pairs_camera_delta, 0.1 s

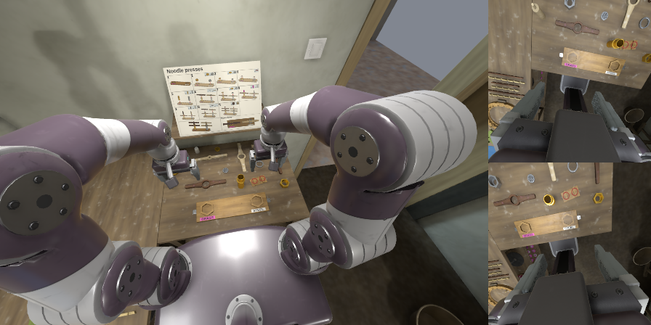R 81 9 610, 0 54 84, 99 -14 10, 94. L -214 53 578, 0 53 84, 99 -14 10, 94. Base. Head -10 55. Camera 923, 0 -57 -82

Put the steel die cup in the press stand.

R: position x=+1 y=+3 z=-3 rotation rx=+0.1 ry=+0.0 rz=+0.0 | L: position x=+1 y=+2 z=-4 rotation rx=+0.2 ry=+0.0 rz=+0.0 | base forward=+23 left=+0 turn_left=-0.1
